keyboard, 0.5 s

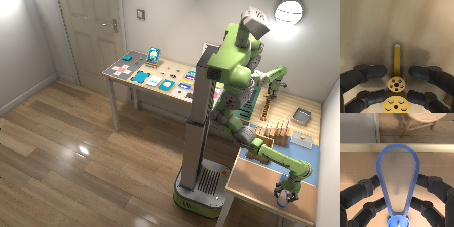R 662 1242 705, 0 100 0, -91 0 42, 43, tips 18 -28 146, 18 31 146, -18 23 146, -18 -21 146. L 888 1293 1653, 0 100 0, -22 0 -98, 26, tips 18 21 131, 18 -21 131, -18 -21 131, -18 21 131. Base. Camera 1301, 2 68 74, 100 -3 0

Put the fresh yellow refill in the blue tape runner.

R> x15 L> x17 thumb 0 -5 0 index 0 9 0 middle 0 8 0 ring 0 -8 0
